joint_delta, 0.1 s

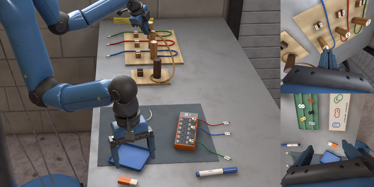R joints 46 7 109 0 -108 -138, 367 -512 996, 10 -10 -99, -99 -4 -10, 94. L joints 7 15 97 -9 -86 -53, 609 318 1011, 42 21 -89, 61 66 44, 6. Torso joints 801. Base. Camera 190 -1369 1769, 19 82 -54, 97 -23 -1

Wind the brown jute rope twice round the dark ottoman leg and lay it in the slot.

R501499502501499499500 L506482524506493523494 B500500500
